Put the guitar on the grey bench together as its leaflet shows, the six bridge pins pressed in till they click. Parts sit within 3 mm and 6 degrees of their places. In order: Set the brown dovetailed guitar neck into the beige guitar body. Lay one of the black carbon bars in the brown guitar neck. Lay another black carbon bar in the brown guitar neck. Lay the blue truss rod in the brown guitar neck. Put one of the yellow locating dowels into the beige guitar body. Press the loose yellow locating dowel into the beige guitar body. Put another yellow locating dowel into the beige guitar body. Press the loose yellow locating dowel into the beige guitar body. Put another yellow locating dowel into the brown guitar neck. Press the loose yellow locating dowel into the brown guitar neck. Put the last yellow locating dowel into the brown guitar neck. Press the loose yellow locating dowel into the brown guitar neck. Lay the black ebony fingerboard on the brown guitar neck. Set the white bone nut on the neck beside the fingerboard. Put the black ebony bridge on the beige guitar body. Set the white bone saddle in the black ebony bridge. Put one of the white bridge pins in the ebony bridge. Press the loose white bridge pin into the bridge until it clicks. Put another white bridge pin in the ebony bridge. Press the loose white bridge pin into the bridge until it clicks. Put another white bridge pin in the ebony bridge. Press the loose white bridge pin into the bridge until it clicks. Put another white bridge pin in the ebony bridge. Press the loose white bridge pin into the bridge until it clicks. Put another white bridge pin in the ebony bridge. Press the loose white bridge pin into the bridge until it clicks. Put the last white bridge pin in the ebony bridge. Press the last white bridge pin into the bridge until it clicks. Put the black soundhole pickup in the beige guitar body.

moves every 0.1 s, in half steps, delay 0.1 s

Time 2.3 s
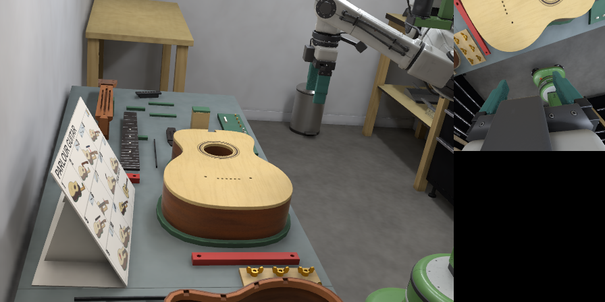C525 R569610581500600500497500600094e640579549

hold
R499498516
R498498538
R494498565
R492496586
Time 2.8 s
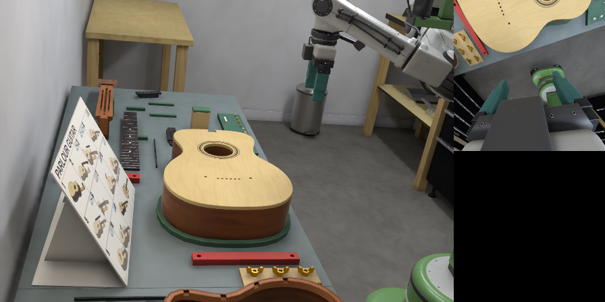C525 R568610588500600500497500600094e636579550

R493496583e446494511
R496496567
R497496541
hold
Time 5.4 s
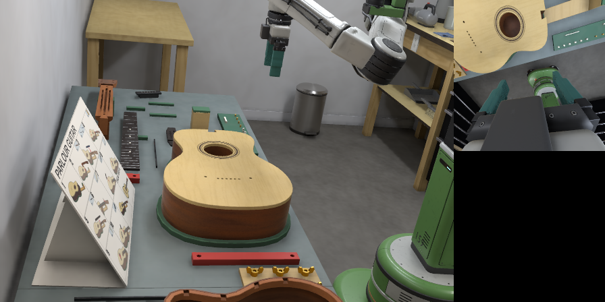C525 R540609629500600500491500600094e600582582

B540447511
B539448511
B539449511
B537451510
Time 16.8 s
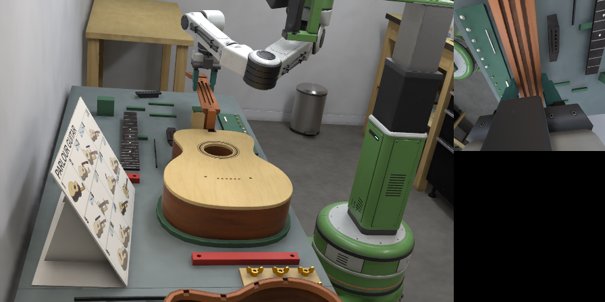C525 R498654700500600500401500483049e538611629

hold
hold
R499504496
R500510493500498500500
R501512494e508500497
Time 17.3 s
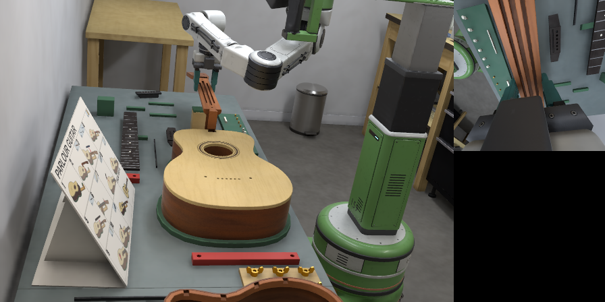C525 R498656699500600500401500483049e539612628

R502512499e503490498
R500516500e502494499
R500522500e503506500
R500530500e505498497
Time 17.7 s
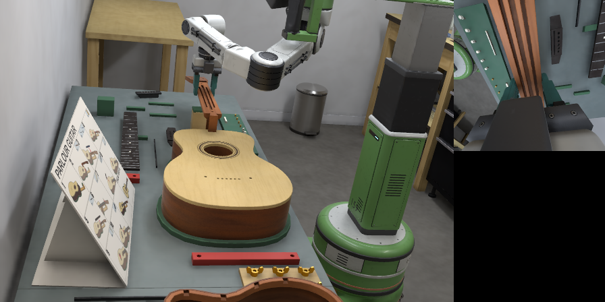C525 R498659698500600500402500482049e540612628

R500534500e503502500
R502534499e506512498
R502534499e506518501
R502526499
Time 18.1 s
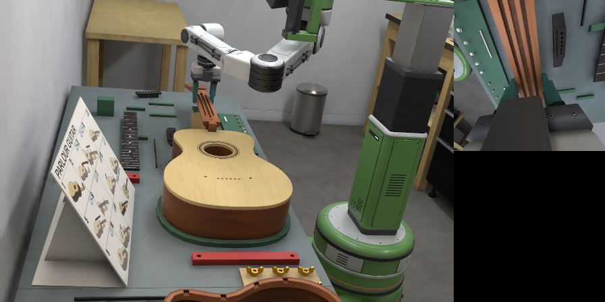C525 R498667698500600500402500483049e542614628

R500518500
R500512500
R500508497
hold
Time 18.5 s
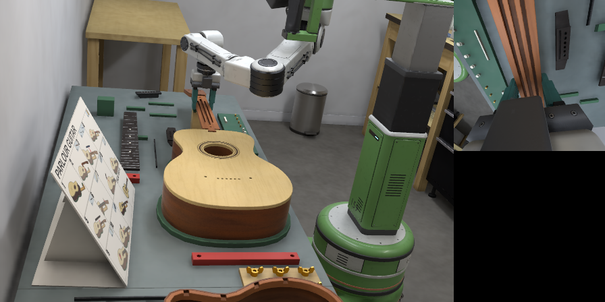C525 R498671698500600500402500483049e542616628

R502504499
hold
hold
R502500499
R502500499500500500513
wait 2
R501498502
hold
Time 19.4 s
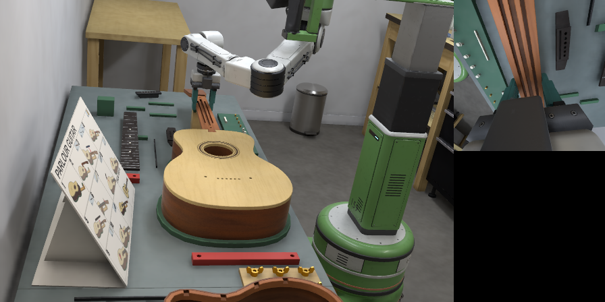C525 R498671698500600500402500482054e542616628

hold
R500500500
hold
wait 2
R500486500
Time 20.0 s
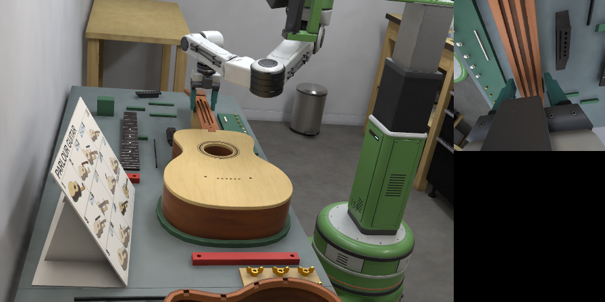C525 R498671698500600500402500482062e542616628

R498470497500500500461
R485458482
R468454461e510480493
R448468436e518488490
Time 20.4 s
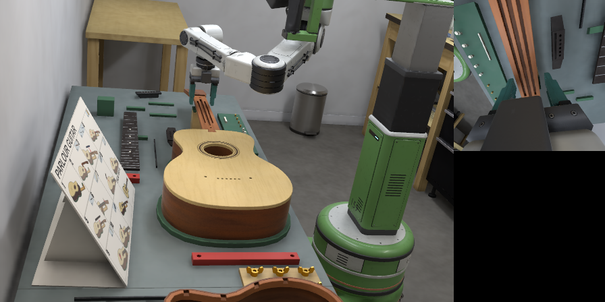C525 R495663694500600500402500483052e543612627

R434488420500502500500
R427502410
R428510411
R432534418498502501500
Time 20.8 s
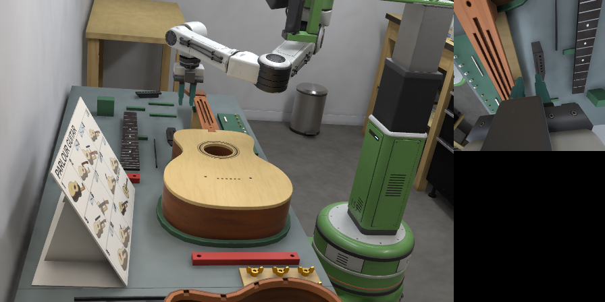C525 R481663677500600501401500483023e545612626

R438558426e495522506
R442574431e491528509
R445576436e486532512
R456566448e483536514
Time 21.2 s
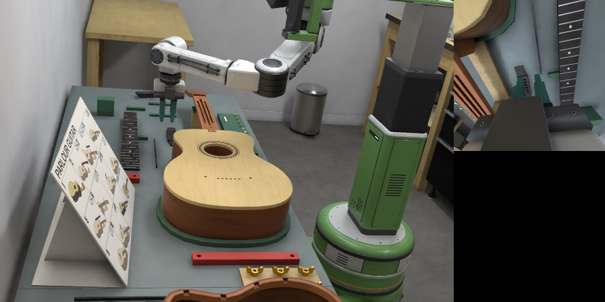C525 R468676662500600501401500484023e543617628

R469548463e486528512
R482526481e493518507
hold
R500500500
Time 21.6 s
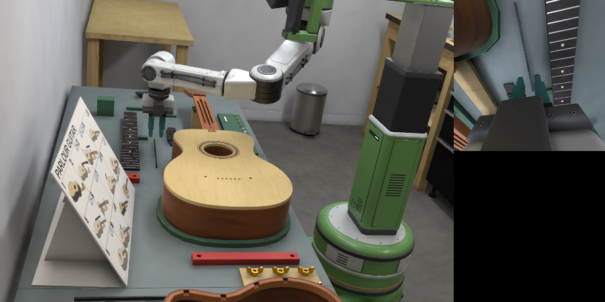C525 R464683657500600500401500484023e542621629

hold
hold
R502510499500502500500
R499524496
R500538493
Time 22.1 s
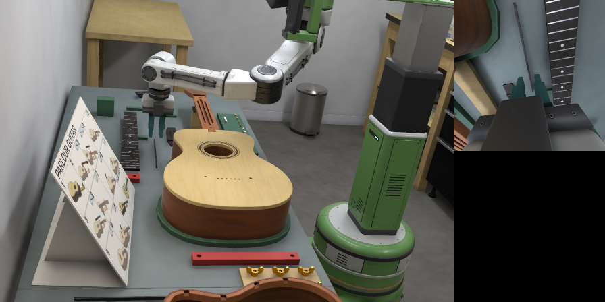C525 R464684656500600500401500485023e542623630

R500542493
R501536494
R499524498
R500514500
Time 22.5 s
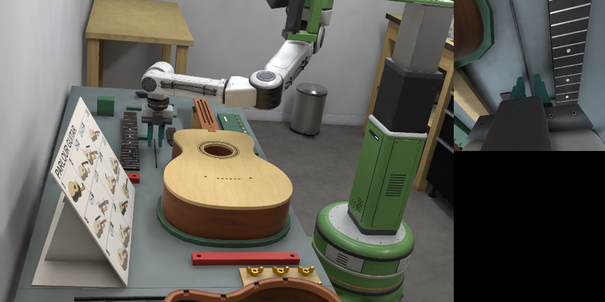C525 R464692655500600500401500485023e542627631

R500508500
R500504500
hold
hold
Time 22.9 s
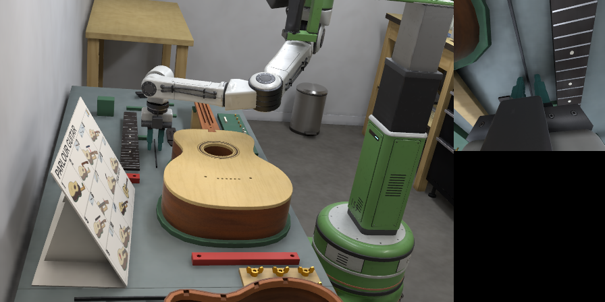C525 R464694655500600500401500485023e542627631

hold
R503498500
R504498499500500500478
R503500500
hold
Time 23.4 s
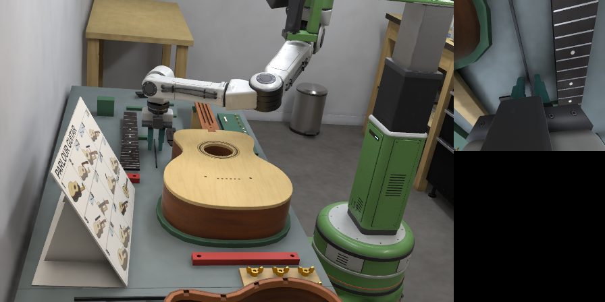C525 R464694655500600500401500485023e543627631

hold
hold
hold
hold
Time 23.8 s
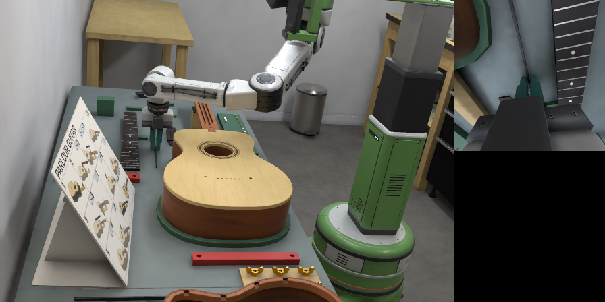C525 R464694655500600500401500485004e543628631

hold
R500496500
R500486500
R503468500e500478493
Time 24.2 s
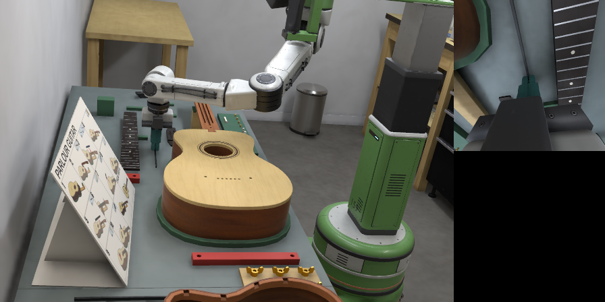C525 R464693655500600500401500485003e543627631

R507434507e501462487
R513404515e506450484
R521390522e504444485
R528394529
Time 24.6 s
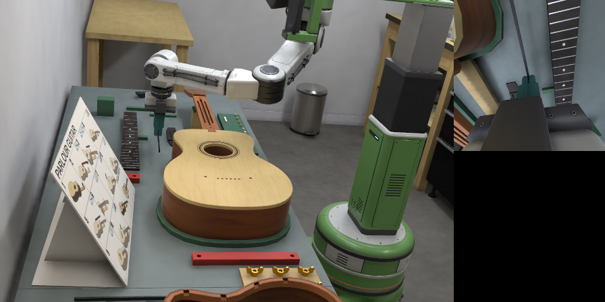C525 R466675658499600500401499485003e544617628

R545416547
R560442565500498497500
R571470580e516490491
R577488585
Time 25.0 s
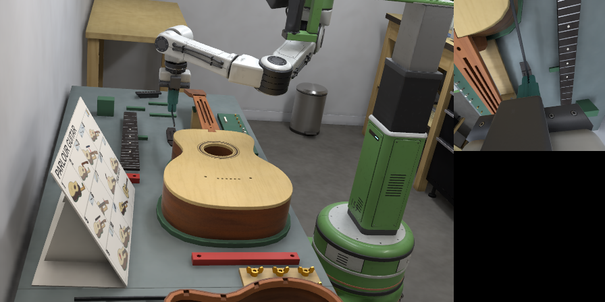C525 R478662670500600500401500484003e547612626

R580496586
R577498585
R562500571502498499500
R547500553
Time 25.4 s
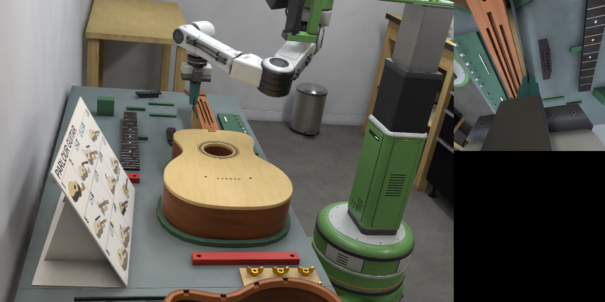C525 R493661687500600500401500484003e547615626

R525500529
R510500510500500500500
hold
hold
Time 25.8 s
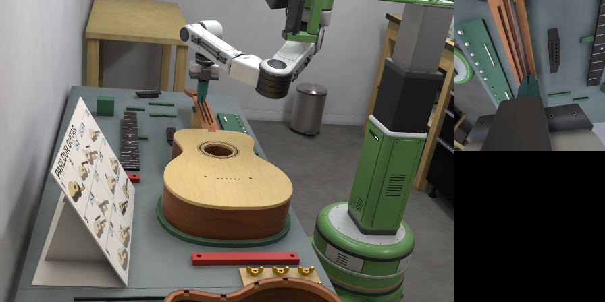C525 R497661690500600500401500483003e547615626

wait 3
R498506501
R498512501
R498518501e503504500
R500522500
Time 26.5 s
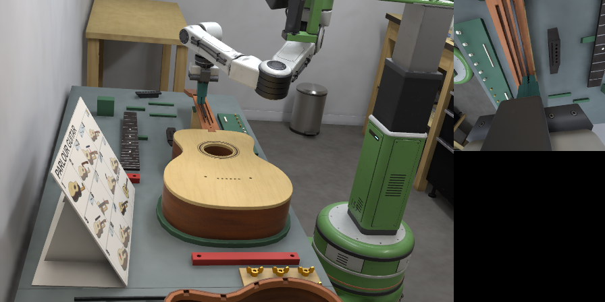C525 R496664690500600500401500483003e547616626

R500520500500498500500
R500514500
R500506500
R500504500
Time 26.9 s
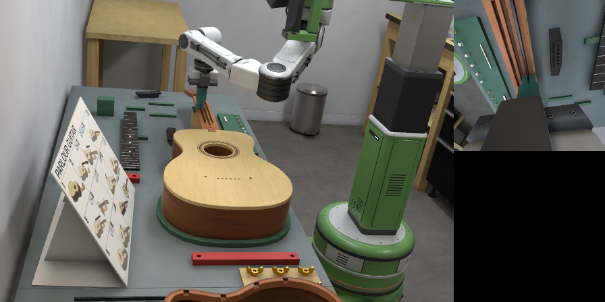C525 R496667690500600500402500483003e548618626

R500504500
hold
hold
R502500499
